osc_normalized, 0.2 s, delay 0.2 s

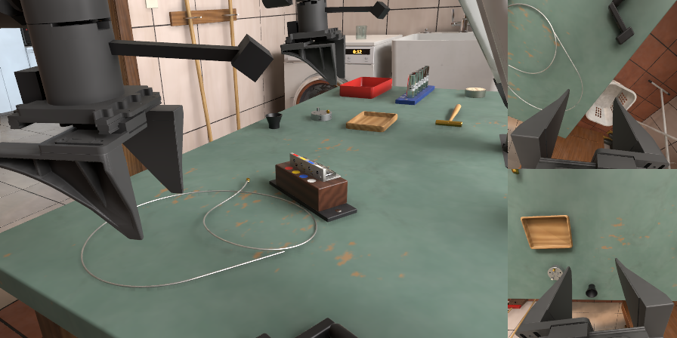R 398 -297 127, -7 -1 -100, -6 100 -1, 75. L 393 283 113, 1 -4 -100, -21 98 -4, 75. Camera 175 524 259, 43 -83 -36, -90 -44 -5

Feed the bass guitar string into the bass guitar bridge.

[0.000, 0.000, 0.000, 0.000, 0.000, 0.000, -1.00, -0.026, -0.093, -0.058, -0.030, 0.059, 0.204, -1.00]
